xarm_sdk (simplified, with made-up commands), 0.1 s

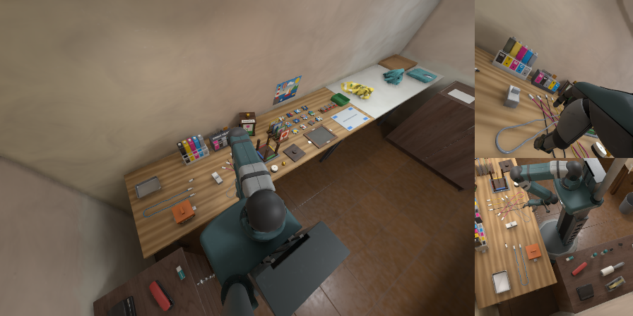R 322 -77 106, 44 -6 -90, 79 -44 42, 47, tips 15 4 124, 15 88 125, 6 44 74. Base. Camera -1 134 1016, 46 -31 -83, -55 -83 0
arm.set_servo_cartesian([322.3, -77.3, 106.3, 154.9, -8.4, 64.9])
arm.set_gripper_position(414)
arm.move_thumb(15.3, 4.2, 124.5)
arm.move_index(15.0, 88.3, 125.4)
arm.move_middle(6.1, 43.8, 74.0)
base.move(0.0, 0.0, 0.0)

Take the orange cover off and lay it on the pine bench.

arm.set_servo_cartesian([335.7, -23.9, 113.2, 157.5, -13.0, 72.4])
arm.set_gripper_position(319)
arm.move_thumb(15.3, 11.2, 124.5)
arm.move_index(14.9, 82.3, 125.4)
arm.move_middle(6.1, 43.8, 73.9)
